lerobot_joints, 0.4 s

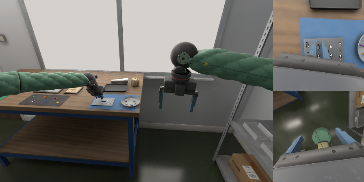R joints 96 37 -81 118 -81 98 -98, 639 -49 231, 0 0 -100, 0 -100 0, 110. L joints 99 54 -113 84 82 -47 30, 970 447 31, 49 -6 -87, -11 -99 0, 13. Torso joints 618. Camera 154 20 553, 87 17 -47, 19 -98 0
{"right_j1.pos": 95.5, "right_j2.pos": 36.5, "right_j3.pos": -81.3, "right_j4.pos": 117.7, "right_j5.pos": -80.9, "right_j6.pos": 98.5, "right_j7.pos": -97.9, "right_grip.pos": 100, "left_j1.pos": 98.7, "left_j2.pos": 53.6, "left_j3.pos": -113.5, "left_j4.pos": 84.5, "left_j5.pos": 81.5, "left_j6.pos": -46.8, "left_j7.pos": 30.3, "left_grip.pos": 12, "t1.pos": 618.1}

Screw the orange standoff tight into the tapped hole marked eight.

{"right_j1.pos": 95.5, "right_j2.pos": 36.4, "right_j3.pos": -81.3, "right_j4.pos": 117.7, "right_j5.pos": -81.0, "right_j6.pos": 98.4, "right_j7.pos": -97.8, "right_grip.pos": 100, "left_j1.pos": 100.5, "left_j2.pos": 48.1, "left_j3.pos": -116.8, "left_j4.pos": 84.8, "left_j5.pos": 68.0, "left_j6.pos": -61.2, "left_j7.pos": 76.3, "left_grip.pos": 12, "t1.pos": 618.7}
